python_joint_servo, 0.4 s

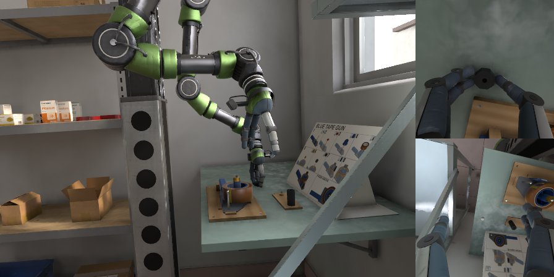R joints -10 -42 130 -40 -85 -93, 216 -269 242, 0 0 -100, -26 96 0, 126, tips 0 -75 146, 12 74 147, -12 74 147. L joints 8 -15 74 44 -67 69, 308 181 18, 1 0 -100, 14 -99 0, 36, tips 0 27 145, 12 -27 146, -12 -26 147. Torso joints 838. Base. Camera 53 -958 338, 4 99 -10, 100 -4 -6
right.servo_j([-0.169, -0.730, 2.266, -0.698, -1.480, -1.623])
right.gripper.move(0.126)
right.move_thumb(0.000, -0.075, 0.146)
right.move_index(0.012, 0.074, 0.147)
right.move_middle(-0.012, 0.074, 0.147)
left.servo_j([0.138, -0.254, 1.295, 0.774, -1.168, 1.204])
left.gripper.move(0.036)
left.move_thumb(0.000, 0.027, 0.145)
left.move_index(0.012, -0.027, 0.146)
left.move_middle(-0.012, -0.026, 0.147)
torso.move(0.838)
base.move(0.000, 0.000, 0.000)

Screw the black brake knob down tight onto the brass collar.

left.gripper.move(0.029)
left.move_thumb(0.000, 0.026, 0.145)
left.move_index(0.012, -0.021, 0.146)
left.move_middle(-0.012, -0.024, 0.146)
